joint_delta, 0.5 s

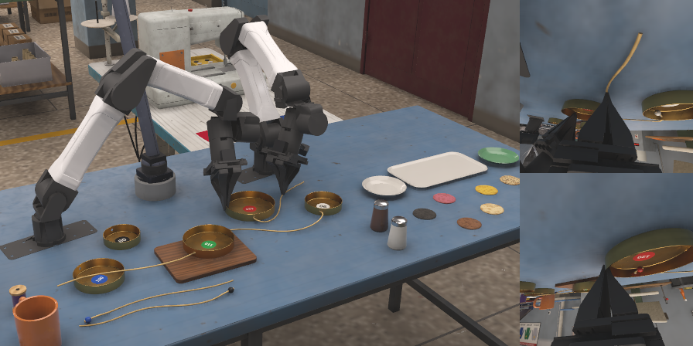R joints 81 38 79 73 126 105, 188 78 18, 56 -25 -79, 36 93 -4, 2. L joints 6 -35 154 48 64 -61, 202 245 14, 17 -46 -87, 94 35 0, 0. Camera 1367 -749 782, -71 56 -43, 61 79 1

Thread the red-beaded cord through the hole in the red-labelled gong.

R500500500500500500498 L537514494470504539500
